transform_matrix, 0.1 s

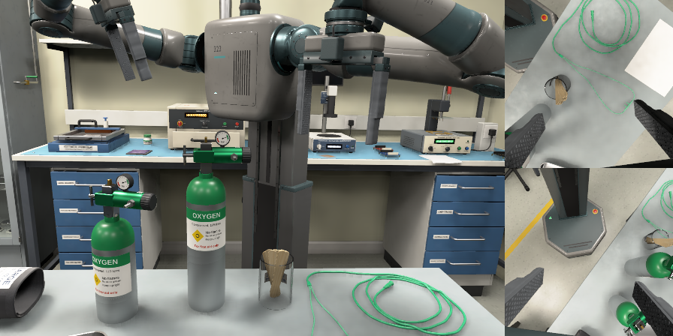R 451 3 487, -29 10 -95, 31 95 0, 128. L 346 464 391, 1 -1 -100, 4 100 -1, 128. Base. Camera 946 774 472, -75 -63 -22, -65 76 2
right matrix: -0.906 0.309 -0.290 0.451 0.294 0.951 0.095 0.003 0.305 0.001 -0.952 0.487; gripper: 0.128
left matrix: -0.999 0.040 0.006 0.346 0.040 0.999 -0.014 0.464 -0.006 -0.014 -1.000 0.391; gripper: 0.128
base: 0.000 0.000 0.000

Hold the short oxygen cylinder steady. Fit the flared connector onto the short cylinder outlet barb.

right matrix: -0.865 0.375 -0.333 0.469 0.351 0.927 0.132 0.006 0.359 -0.003 -0.933 0.473
left matrix: -0.999 0.042 -0.002 0.327 0.042 0.999 -0.006 0.479 0.001 -0.006 -1.000 0.363
